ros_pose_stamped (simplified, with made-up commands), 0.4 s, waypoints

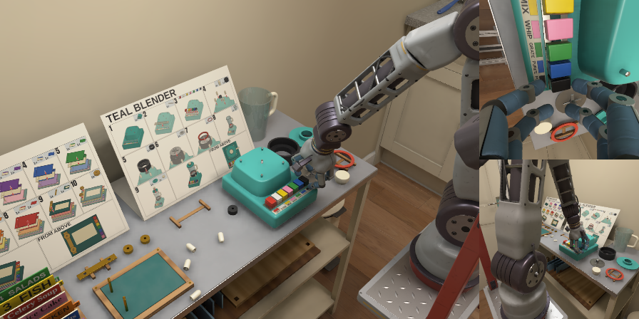R 702 65 80, 29 -18 -94, 96 -1 29, 34, tips 18 -25 146, 18 24 146, -18 15 144, -18 -16 144. Base. Camera 139 881 924, 56 -54 -63, -68 -73 2
pose: {position: {x: 0.7017, y: 0.0645, z: 0.0798}, orientation: {x: 0.710, y: 0.683, z: 0.042, w: 0.167}}
gripper: {position: 0.0335}
thumb: {thumb_x: 0.0184, thumb_y: -0.0251, thumb_z: 0.1459}
index: {index_x: 0.0184, index_y: 0.0244, index_z: 0.1461}
middle: {middle_x: -0.0184, middle_y: 0.0150, middle_z: 0.1439}
ring: {ring_x: -0.0184, ring_y: -0.0156, ring_z: 0.1439}
base: {forward: 0.0000, left: 0.0000, turn_left: 0.000}

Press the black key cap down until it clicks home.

pose: {position: {x: 0.6983, y: 0.0647, z: 0.0906}, orientation: {x: 0.710, y: 0.683, z: 0.042, w: 0.167}}
gripper: {position: 0.0333}
thumb: {thumb_x: 0.0184, thumb_y: -0.0245, thumb_z: 0.1469}
index: {index_x: 0.0184, index_y: 0.0254, index_z: 0.1459}
middle: {middle_x: -0.0184, middle_y: 0.0242, middle_z: 0.1465}
ring: {ring_x: -0.0184, ring_y: -0.0239, ring_z: 0.1465}
base: {forward: 0.0001, left: 0.0000, turn_left: 0.000}
